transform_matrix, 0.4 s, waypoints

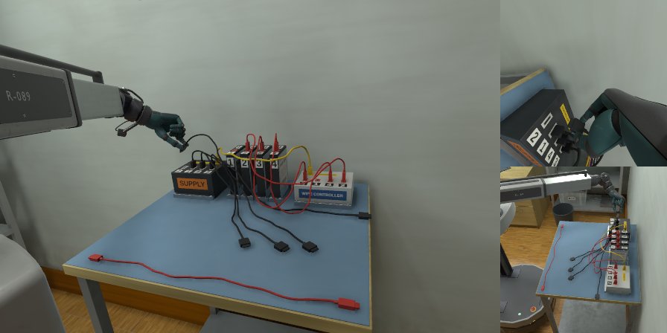R 822 227 165, -2 -66 -75, 100 -3 1, 2, tips 13 32 122, 15 66 123, 7 33 70, -8 29 64, -17 31 57. Base. Camera 2 -329 386, 88 35 -31, 34 -94 -9
matrix: 0.030 0.999 -0.018 0.822 0.751 -0.034 -0.659 0.227 -0.659 0.007 -0.752 0.165; gripper: 0.002; thumb: 0.013 0.032 0.122; index: 0.015 0.066 0.123; middle: 0.007 0.033 0.070; ring: -0.008 0.029 0.064; little: -0.017 0.031 0.057
base: 0.000 0.000 0.000

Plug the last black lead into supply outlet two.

matrix: 0.028 0.999 -0.022 0.822 0.632 -0.035 -0.774 0.228 -0.774 0.008 -0.633 0.125; gripper: 0.000; thumb: 0.014 0.044 0.118; index: 0.017 0.055 0.121; middle: 0.007 0.032 0.071; ring: -0.009 0.029 0.063; little: -0.017 0.031 0.058
